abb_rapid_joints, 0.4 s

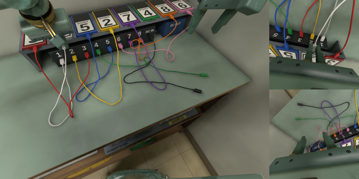R joints 134 48 -96 115 135 -109 102, 505 -202 1032, 26 0 -97, 0 100 0, 55. L joints 114 46 -91 109 111 -110 119, 573 227 942, 35 13 -93, -35 94 0, 11. Torso joints 204. Base. Head -3 57. Camera 198 -3 1223, 54 -3 -84, -5 -100 0
T_ROB_R: MoveAbsJ [133.7,48.0,-96.1,114.6,135.4,-109.4,101.6], vmax, fine, tool0;
T_ROB_R: g_MoveTo 55.3;
T_ROB_L: MoveAbsJ [113.5,45.7,-91.1,109.3,111.3,-110.4,119.4], vmax, fine, tool0;
T_ROB_L: g_MoveTo 11.3;
Set_torso [204.0];
Set_base [0.0,0.0,0.0];
Set_head [-2.8,57.3];

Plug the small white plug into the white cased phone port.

T_ROB_L: MoveAbsJ [112.9,44.7,-90.3,104.0,114.4,-110.2,115.1], vmax, fine, tool0;
T_ROB_L: g_MoveTo 0.2;
Set_base [0.1,0.0,0.0];
Set_head [-2.7,57.2];
